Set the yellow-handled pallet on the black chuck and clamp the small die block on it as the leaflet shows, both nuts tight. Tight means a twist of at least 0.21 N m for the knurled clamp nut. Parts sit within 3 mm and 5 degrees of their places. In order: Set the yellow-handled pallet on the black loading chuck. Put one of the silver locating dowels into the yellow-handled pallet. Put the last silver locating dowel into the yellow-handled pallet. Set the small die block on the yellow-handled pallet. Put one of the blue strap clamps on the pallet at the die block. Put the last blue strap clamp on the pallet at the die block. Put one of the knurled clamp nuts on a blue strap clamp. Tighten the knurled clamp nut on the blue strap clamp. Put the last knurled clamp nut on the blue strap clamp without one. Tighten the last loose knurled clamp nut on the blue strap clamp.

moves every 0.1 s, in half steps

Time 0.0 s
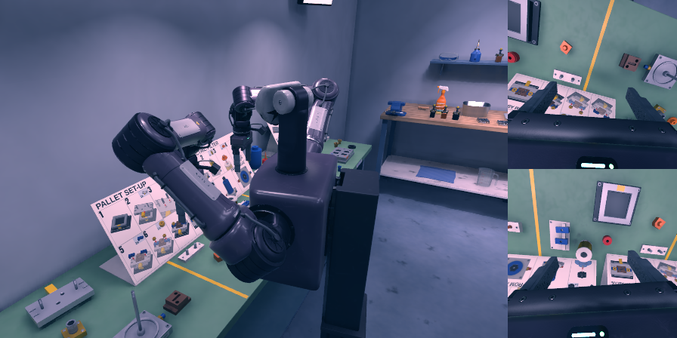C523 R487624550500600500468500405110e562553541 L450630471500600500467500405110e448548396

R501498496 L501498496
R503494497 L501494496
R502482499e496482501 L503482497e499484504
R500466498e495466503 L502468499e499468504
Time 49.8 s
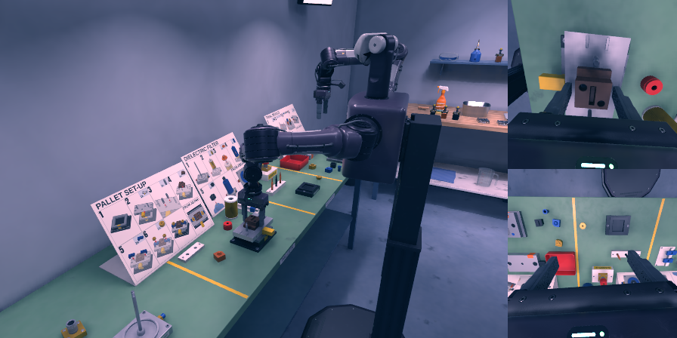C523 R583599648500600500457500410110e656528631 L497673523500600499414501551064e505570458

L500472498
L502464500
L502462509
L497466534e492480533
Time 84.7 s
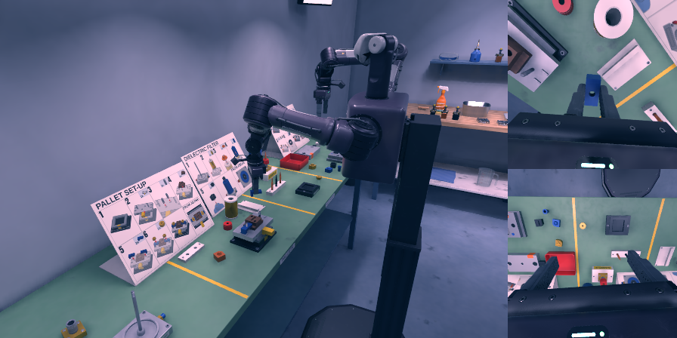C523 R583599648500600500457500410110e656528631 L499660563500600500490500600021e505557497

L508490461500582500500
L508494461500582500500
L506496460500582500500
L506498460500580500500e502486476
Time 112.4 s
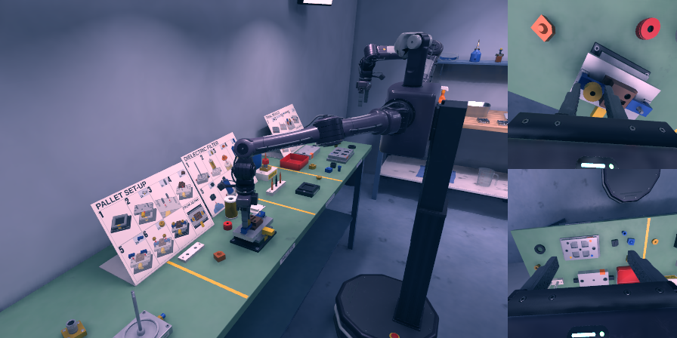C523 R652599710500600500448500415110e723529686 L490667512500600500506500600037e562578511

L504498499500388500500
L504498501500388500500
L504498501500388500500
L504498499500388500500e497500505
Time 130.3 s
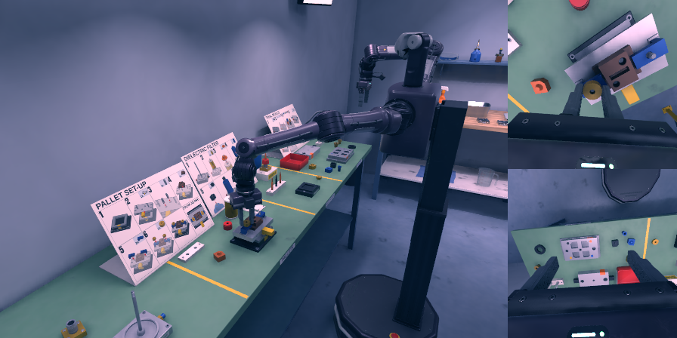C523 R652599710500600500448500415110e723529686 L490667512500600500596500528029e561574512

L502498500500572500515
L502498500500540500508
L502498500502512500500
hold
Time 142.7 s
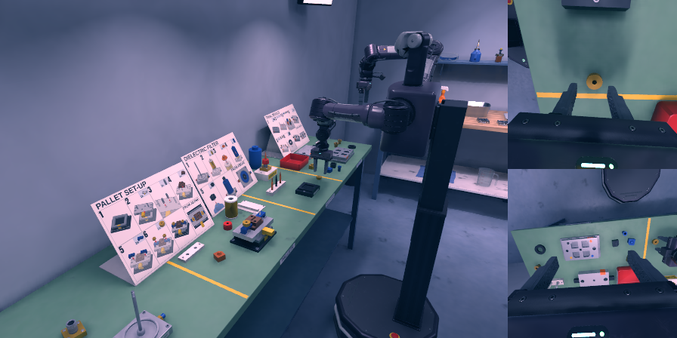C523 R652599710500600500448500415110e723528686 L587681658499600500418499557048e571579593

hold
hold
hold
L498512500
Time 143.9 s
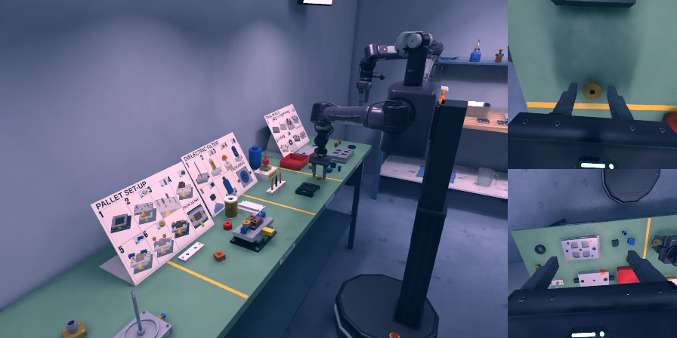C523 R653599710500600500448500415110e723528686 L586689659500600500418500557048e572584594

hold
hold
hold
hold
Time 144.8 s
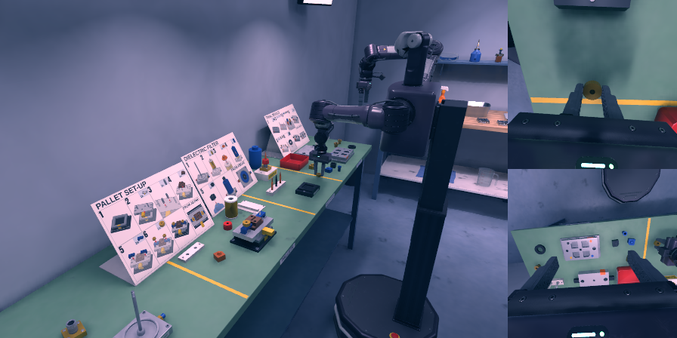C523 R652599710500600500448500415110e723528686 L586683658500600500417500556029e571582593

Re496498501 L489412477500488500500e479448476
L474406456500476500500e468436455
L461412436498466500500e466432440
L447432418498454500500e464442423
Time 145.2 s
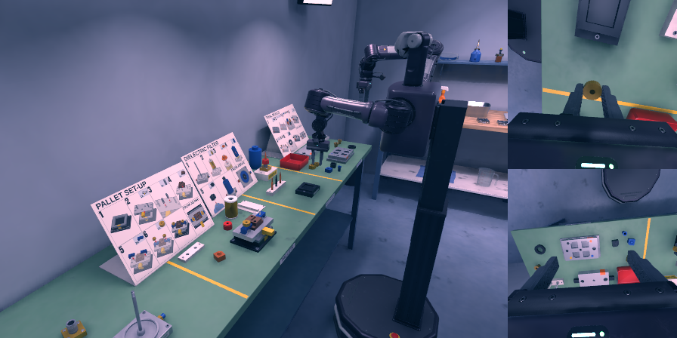C523 R652599710500600500448500415110e723528686 L579663648500600500407500537029e564568583

L438454404500446500500e464456408
L434472396500442498500e466474398
L434486396500440498500e473492398
L434494394498440500500
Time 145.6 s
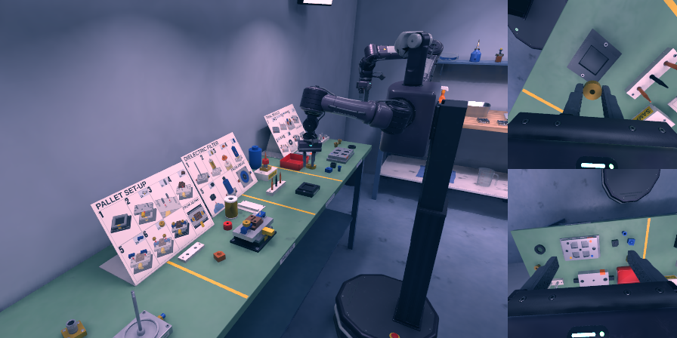C523 R652599710500600500448500415110e723528686 L564658625500600500400500492029e556562559

L432496394498440500500
L432498394500440500500
L432500394500440500500e505508402
L432500394500440500500e512506412
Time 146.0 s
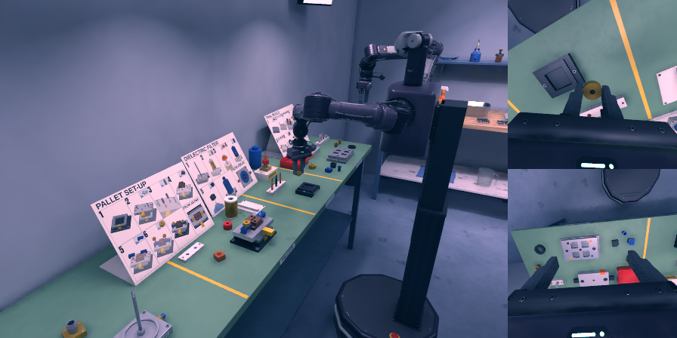C523 R652599710500600499448500415110e723528686 L548658602501600500415501448029e555564535

L432498394500438500500e518510416
L432498394498438501500e520510421
L432498396500440502500e523514427
L434500396500440500500e525512436
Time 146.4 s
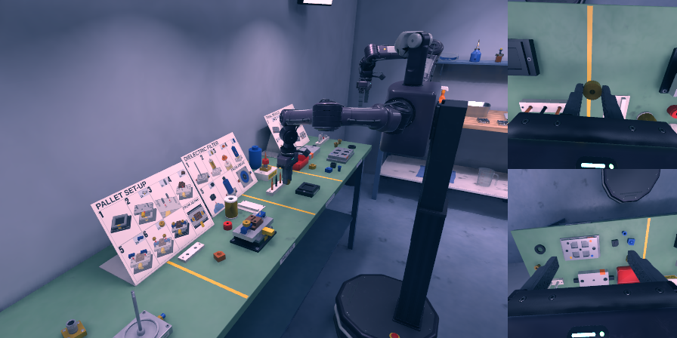C523 R652599710500600500448500415110e723528686 L533658579500600500448500414029e560566516

L432500394500440500500
L432498396500440500500
L434498396498440500500
L434502394498440501500
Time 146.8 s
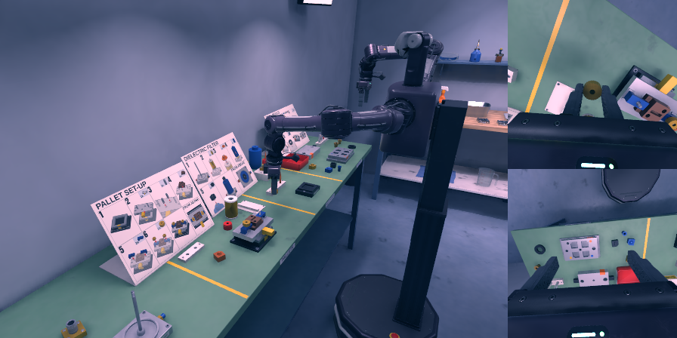C523 R652599710500600500448500415110e723528686 L517658556501600500493500400029e566569505

L436504397500440502500e510504484
L440508404500444502500
L447512418500452502500
L465518443498468500500
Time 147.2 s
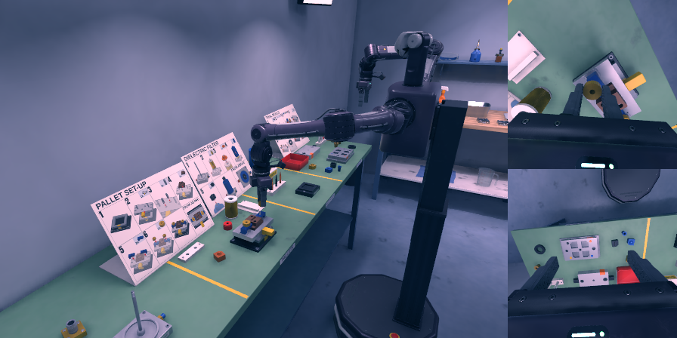C523 R652599710500600500448500415110e723528686 L504661536500600500532500405029e567571502

L481516470500482500500
L494510490500492502500
hold
L504496501
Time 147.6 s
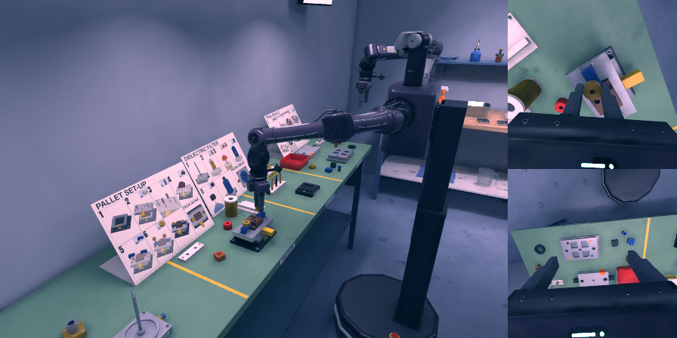C523 R652599710500600500448500415110e723528686 L502663533500600500538500407029e566572503

hold
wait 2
L503498503
L505498503
hold
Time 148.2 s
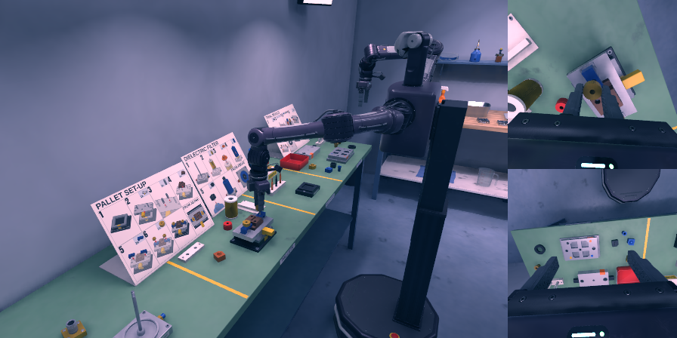C523 R652599710500600500448500415110e723528686 L503663534500600500537500407029e566572503

hold
hold
L502500499
L504502499500502500500
L505504497
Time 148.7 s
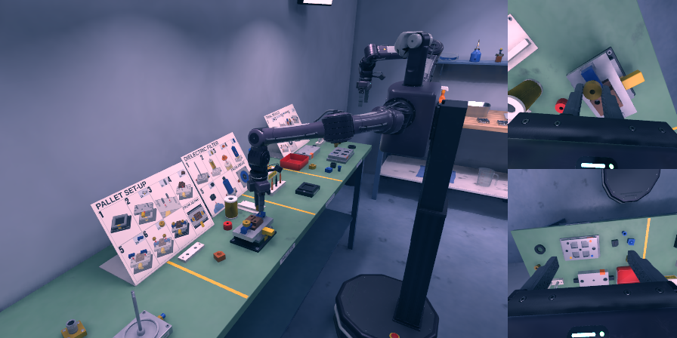C523 R652599710500600500448500415110e723528686 L503664534500600500537500407029e567572503

L505506497500502500500
L504506499
L504506499
L502508500
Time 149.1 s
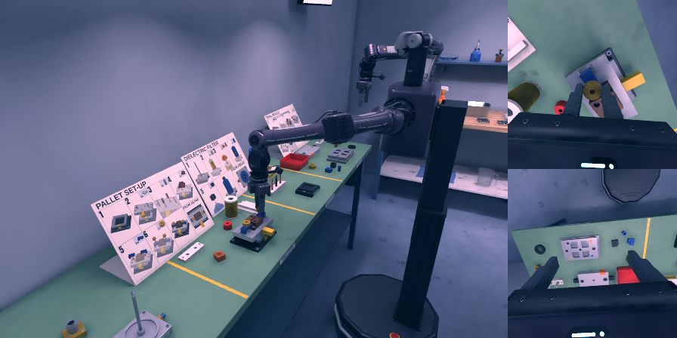C523 R652599710500600500448500415110e723528686 L503666533500600500536500407029e567573503

L502508500
hold
hold
L502502500500530500500
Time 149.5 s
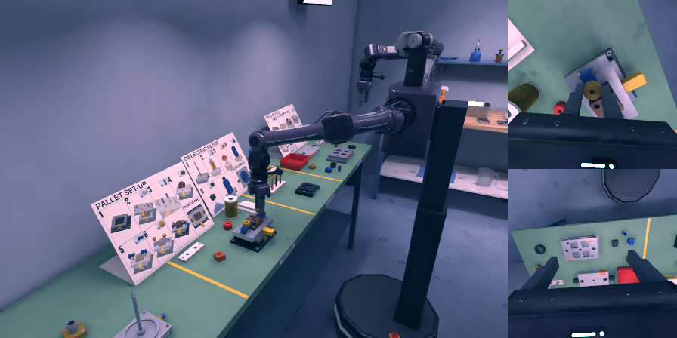C523 R652599710500600500448500415110e723528686 L503666533500600500536500407029e566573503

L502502500500562500500
L502502500500586500500e496488507
L504502501500606500500
L502502499500614500500
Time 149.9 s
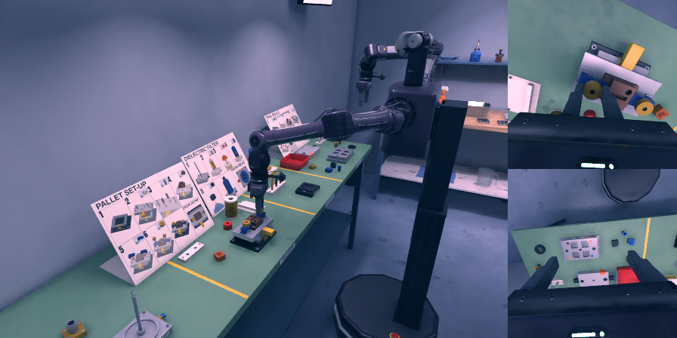C523 R652599710500600500448500415110e723528686 L503666533500600500464500407029e566571504

L502502499500614500500
L502502499500614500500
L502502499500614500500
L502502499500616500500e497504503
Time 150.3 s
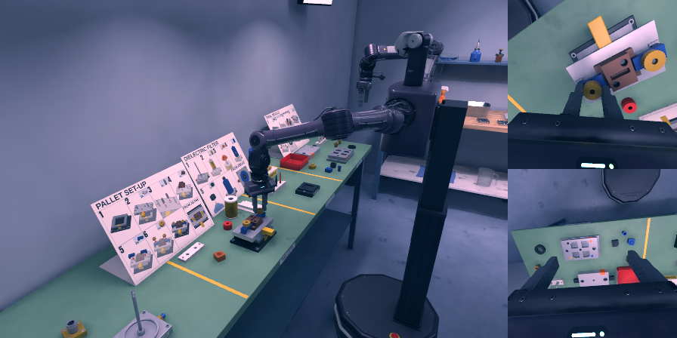C523 R652599710500600500448500415110e723528686 L503666533500600500405500468029e566570504

L502502499500616500500
L502502499500614500500
L502502499500614500500
L502502499500614500500
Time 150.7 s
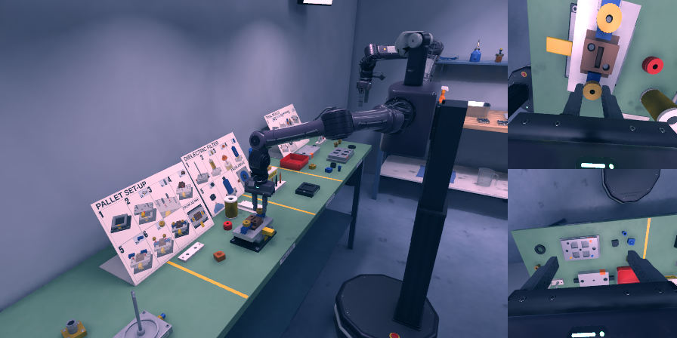C523 R652599710500600500448500415110e723528686 L503666533500600500415500552029e566570504

L502502500500614502500e500504500
L502502500500614502500
L502502499500616500500
L502502499500616500500e497504503
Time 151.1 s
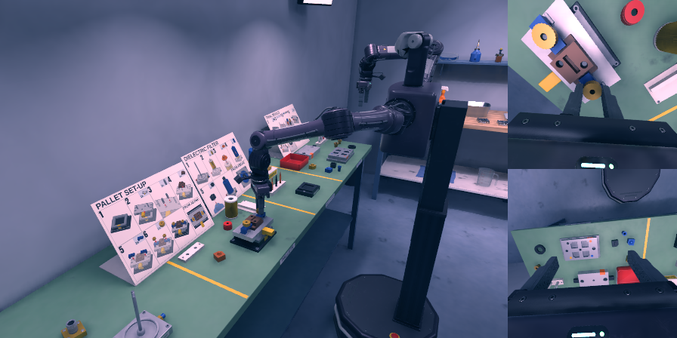C523 R652599710500600500448500415110e723528686 L503667533500600500486500599029e566570504

L502502500500614500500
L502502500500614500500
L502502500500614500500e497504503
L502502500500614500500
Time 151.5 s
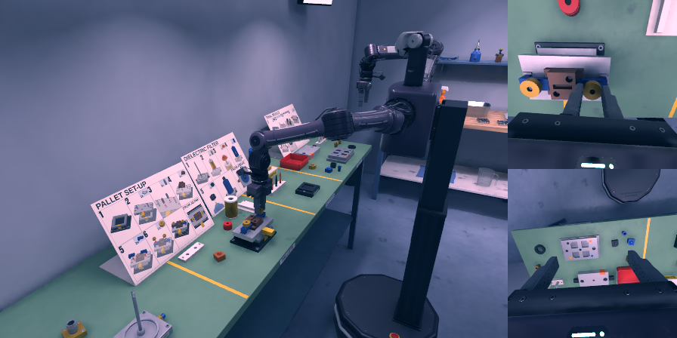C523 R652599710500600500448500415110e723528686 L503667533500600500566500575029e566570504

L502500500500614500500
L502500500500616500500
L502500500500612502500
L502500500500596502500
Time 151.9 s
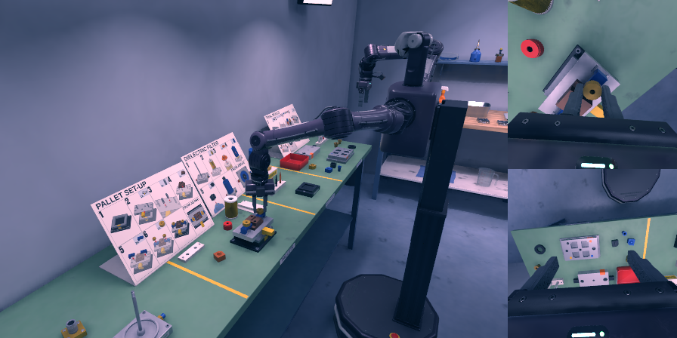C523 R652599710500600500448500415110e723528686 L503667533500600500600500499029e566569504

L502500500500574500515
L502500500500540500508
L502500500500512502500
hold
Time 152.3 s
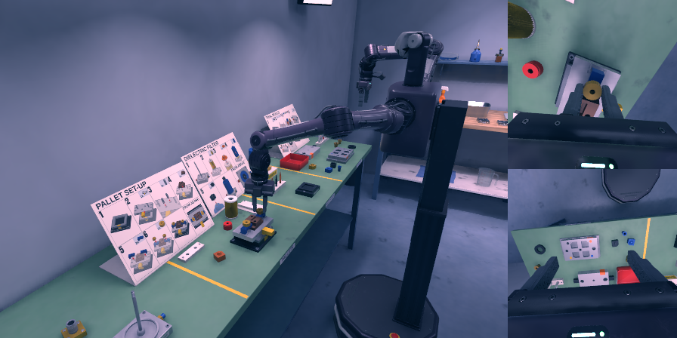C523 R652599710500600500448500415110e723528686 L503667533500600500596500474031e566569504

L502500500500500500500
hold
L504498499500496500500
L504498499500472500500
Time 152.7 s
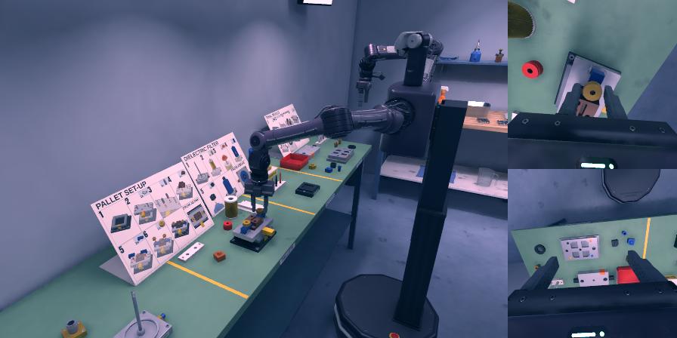C523 R652599710500600500448500415110e723528686 L503667533500600500598500478037e566569505

L502498500500442500500
L502498500500414502500
L502498499500396500500
L502498499500390500500
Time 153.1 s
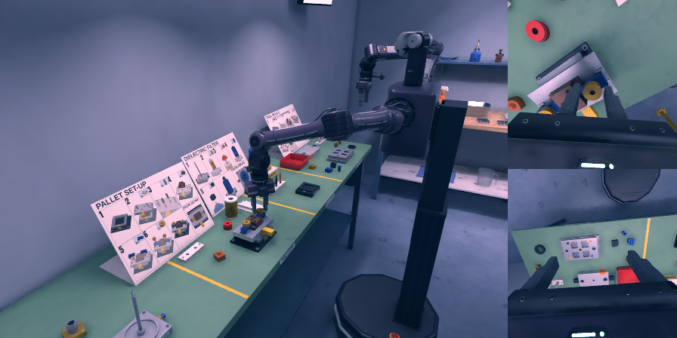C523 R652599710500600500448500415110e723528686 L503667533500600500589500545037e566571504

L502498499500390500500
L504498501500388500500
L504498501500388502500
L502498499500388502500
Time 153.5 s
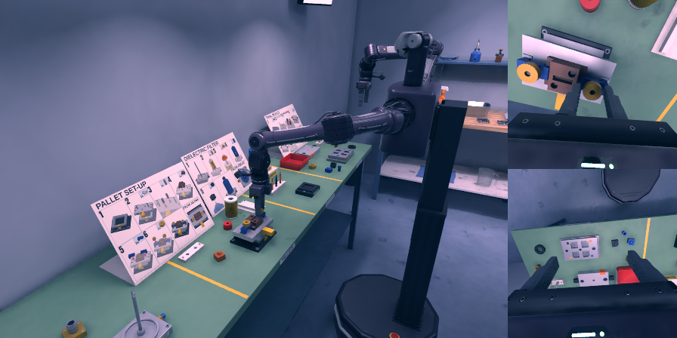C523 R652599710500600500448500415110e723528686 L503667533500600500524500597037e566573503

L502498500502388500500e499502506
L502498500502388500500
L502496500500388500500
L504498499500388500500
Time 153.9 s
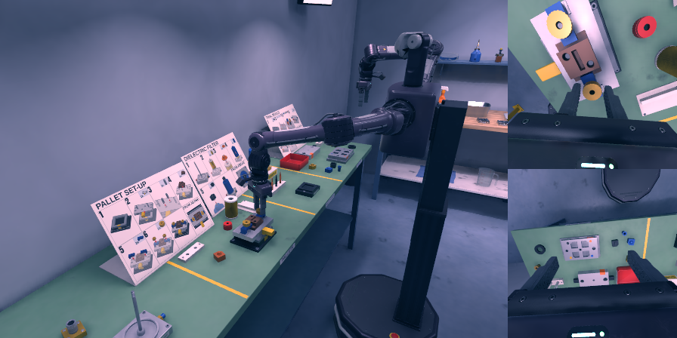C523 R652599710500600500448500415110e723528686 L503667533500600500451500587037e567575503

L502498499500388500500
L502498499500388500500
L502498500500388500500
L504498501500388500500e495502503
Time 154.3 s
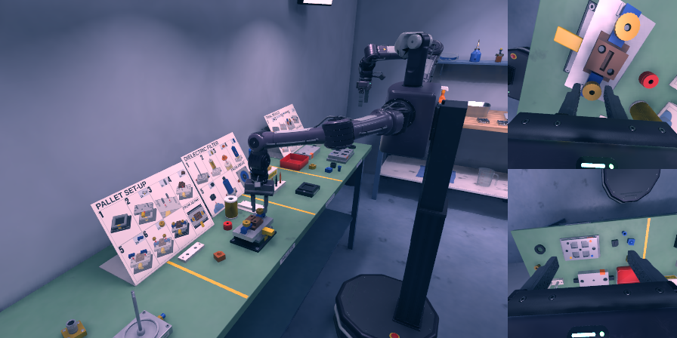C523 R652599710500600500448500415110e723528686 L503667533500600500400500508037e567577502

L504498501500388500500
L502498500500388500500
L502498499500388500500
L502498500500390500500
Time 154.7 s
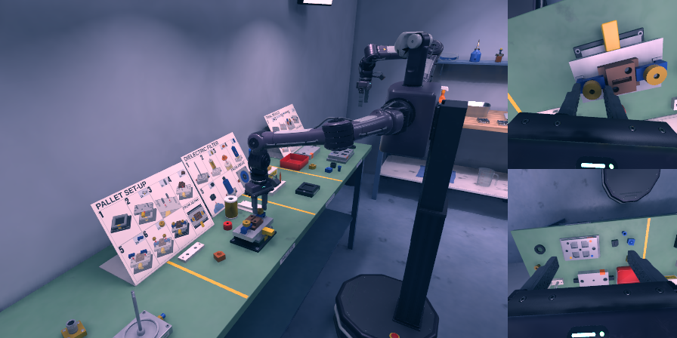C523 R652599710500600500448500415110e723528686 L503667533500600500429500429037e567578502

L504498499500390500500e497502503
L504498501500388500500
L502498500501390502500
L502498499500408500500
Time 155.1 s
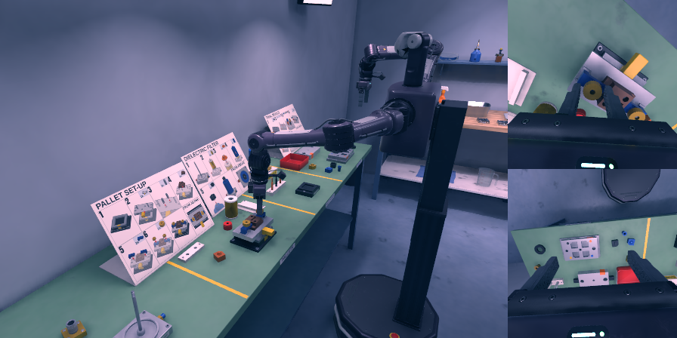C523 R652599710500600500448500415110e723528686 L503667533500600500505500400037e567579502

L502498499500430500481
L502498500500460500500
hold
L504498501
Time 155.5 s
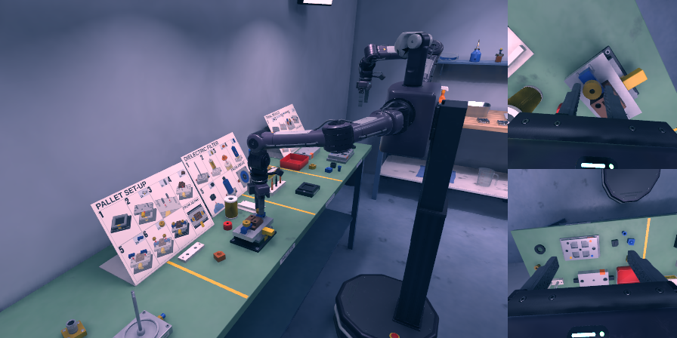C523 R652599710500600500448500415110e723528686 L503667533500600500529500404037e567580502

hold
hold
hold
hold
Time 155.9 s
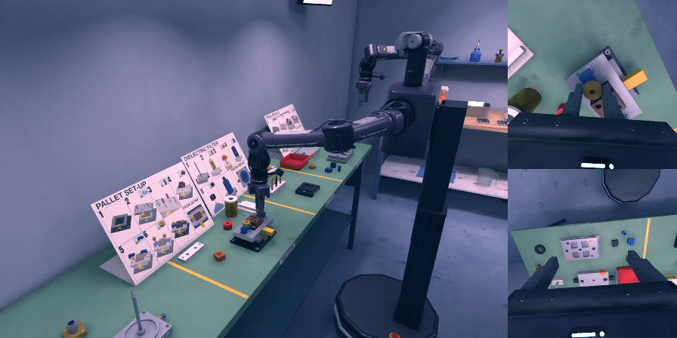C523 R652599710500600500448500415110e723528686 L503667533500600500529500404029e567580502

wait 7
L504498499
hold
hold
L502498499500528500500
L502498499500560500500
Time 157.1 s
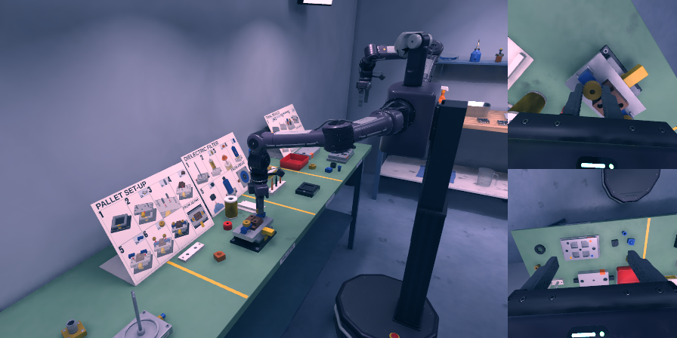C523 R652599710500600500448500415110e723528686 L503667533500600500514500401029e567580502

L502498499500586500500e497490505
L502498499500604500500
L502498499500610500500
L502498499500612500500
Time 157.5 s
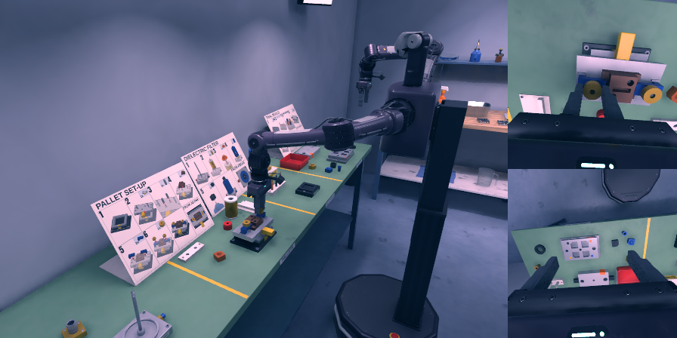C523 R652599710500600500448500415110e723528686 L503667533500600500440500420029e567578502

L502498499500612500500
L502498499500612500500e499492506
L502498499500610500500
L502498499500612500500
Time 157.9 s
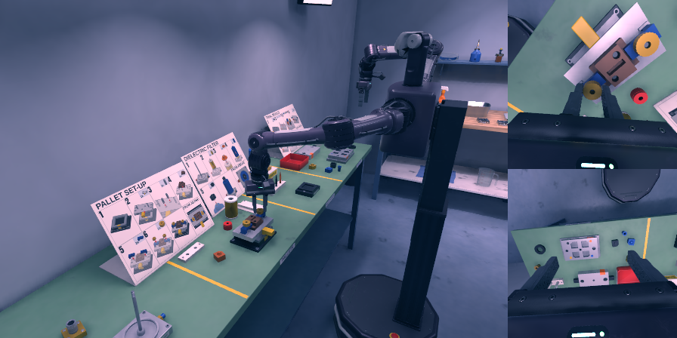C523 R652599710500600500448500415110e723528686 L503667533500600500400500494029e567577502

L502498499500612500500
L502498499498612500500e494488509
L502498499498612500500
L502498499500612500500
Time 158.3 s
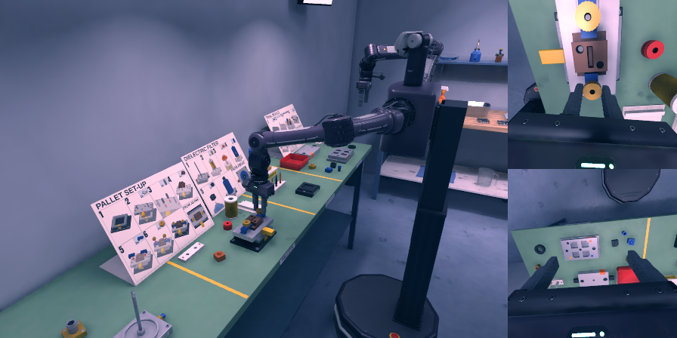C523 R652599710500600500448500415110e723528686 L503667533500600500424500564029e567575502

L502498499500612500500
L502498499498612500500
L502498499500612500500
L502498499500612500500e497486505
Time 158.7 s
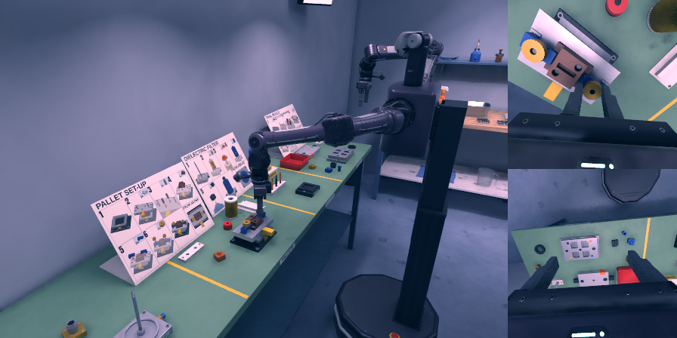C523 R652599710500600500448500415110e723528686 L503667533500600500510499599029e567575503

L502500499498612501500
L502500499500612502500
L502500499500612500500
L502500499498612500500
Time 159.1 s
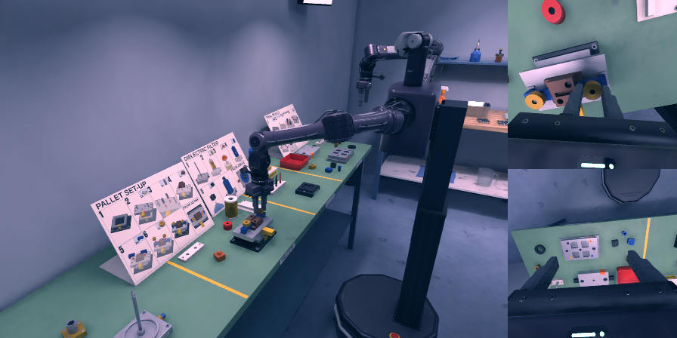C523 R652599710500600500448500415110e723528686 L503667533500600500582500557029e566572503

L502500499498612500500e496484507
L502500499500608500500
L502500499500592500500
L502500499500572502514
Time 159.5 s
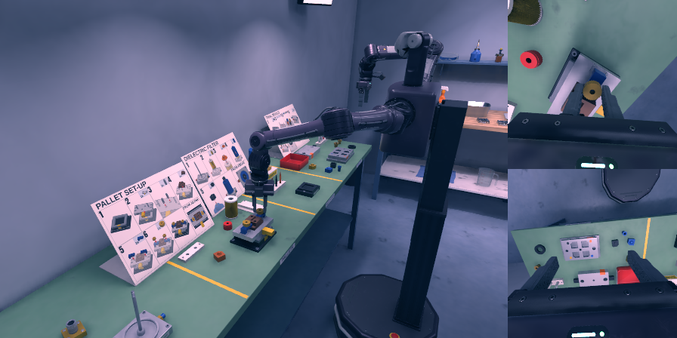C523 R652599710500600500448500415110e723528686 L503667533500600500600500491029e566570504

L502500499500540502508
L502498499500512500500
hold
L502498500500494500500
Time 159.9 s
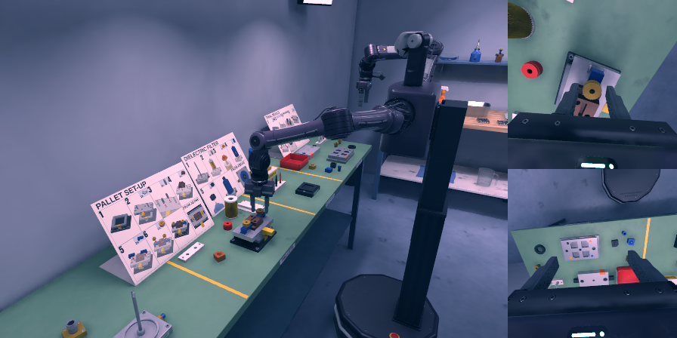C523 R652599710500600500448500415110e723528686 L503667533500600500597500474038e566570504

L502498500500470502500
L502498500500442502500
L504498499500416500500
L502498499500398500500
